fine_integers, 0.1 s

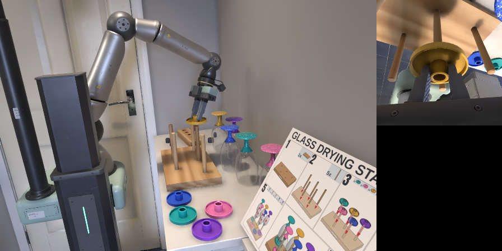R 98 -410 218, -20 38 -90, -88 -48 0, 24. Base. Camera -923 -211 489, 95 -15 -28, -18 -98 -8
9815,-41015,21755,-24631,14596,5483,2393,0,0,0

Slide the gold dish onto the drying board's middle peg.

9816,-40964,21055,-24640,14595,5480,21,5,-2,0
